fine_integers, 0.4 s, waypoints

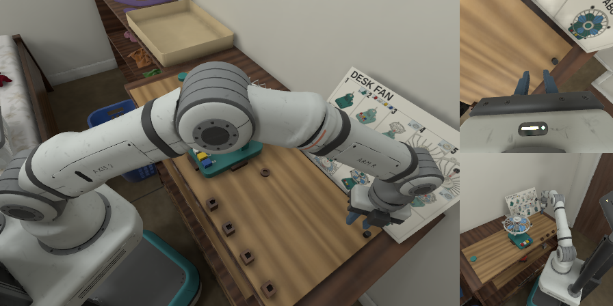R 458 -568 92, 1 1 -100, 32 -95 0, 29. Base. Camera 54 -438 674, 53 34 -78, 57 -82 3
45801,-56766,9177,-30942,-5047,-245,2870,0,0,0

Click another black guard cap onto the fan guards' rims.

48244,-61229,6256,-30986,-4952,14,2870,24,-3,-6
